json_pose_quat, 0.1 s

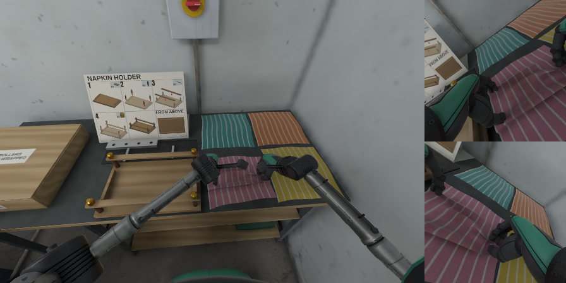R 456 -230 15, -1 13 -99, 100 0 -1, 9, tips 15 32 124, 24 56 125, 6 56 124, -10 41 63, -21 40 57. L 455 -42 32, -1 -10 -99, -100 0 1, 56, tips 15 -12 124, 23 -81 125, 6 -85 125, -10 -40 66, -21 -39 60. Base. Head -4 44. Camera 100 -6 593, 69 -5 -73, -7 -100 0
{"right": {"position": [0.456, -0.230, 0.015], "rotation": [0.048, -0.704, -0.707, -0.044], "gripper": 0.009, "thumb": [0.015, 0.032, 0.124], "index": [0.024, 0.056, 0.125], "middle": [0.006, 0.056, 0.124], "ring": [-0.010, 0.041, 0.063], "little": [-0.021, 0.040, 0.057]}, "left": {"position": [0.455, -0.042, 0.032], "rotation": [0.040, 0.706, -0.706, 0.033], "gripper": 0.056, "thumb": [0.015, -0.012, 0.124], "index": [0.023, -0.081, 0.125], "middle": [0.006, -0.085, 0.125], "ring": [-0.010, -0.040, 0.066], "little": [-0.021, -0.039, 0.060]}, "base": [0.000, 0.000, 0.000], "head": [-0.070, 0.768]}

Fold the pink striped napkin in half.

{"right": {"position": [0.455, -0.230, 0.014], "rotation": [0.049, -0.705, -0.707, -0.044], "index": [0.024, 0.055, 0.125], "middle": [0.007, 0.056, 0.125], "ring": [-0.010, 0.041, 0.064], "little": [-0.021, 0.040, 0.058]}, "left": {"position": [0.452, -0.042, 0.034], "rotation": [0.037, 0.706, -0.706, 0.036], "gripper": 0.054, "index": [0.023, -0.081, 0.126], "middle": [0.006, -0.082, 0.125]}}
